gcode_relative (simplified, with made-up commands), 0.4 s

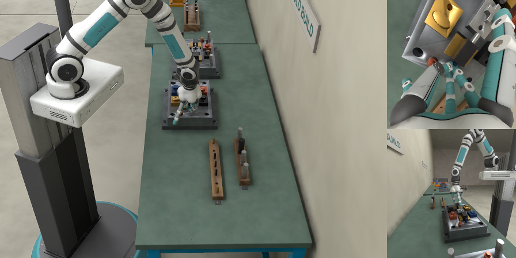R 371 394 946, -11 23 -97, 99 13 -8, 0, tips 0 -4 147, 102 -33 138, 3 6 150, -8 5 148, -104 -34 137. Base. Camera 1020 -1077 2164, -30 71 -64, 92 40 1

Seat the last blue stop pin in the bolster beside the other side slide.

G91 G1 X4.7 Y-5.8 Z10.2
M100 (thumb) 0.0 4.0 -2.2
M100 (index) -2.9 1.3 1.5
M100 (middle) -1.1 -2.4 -1.9
M100 (ring) 1.1 -2.2 -1.3
M100 (base) -0.1 0.0 0.0
